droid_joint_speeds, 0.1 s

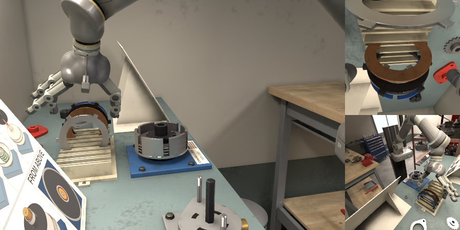R joints -19 41 -30 77 -16 56 -35, 779 -94 118, 28 -35 -89, 92 36 14, 132, tips 0 -79 176, 30 124 157, 0 76 178, -30 125 157. Torso joints 690. Base. Camera 424 640 332, 16 -95 -29, -99 -16 -2

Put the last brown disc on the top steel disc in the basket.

[0.01, 0.06, 0.03, 0.10, 0.06, -0.19, 0.10, 0.19, 0.000, 0.030, 0.010, 0.000, -0.031, 0.025, 0.000, -0.050, 0.010, 0.000, -0.038, 0.032, 0.000, 0.000, 0.000, 0.00]
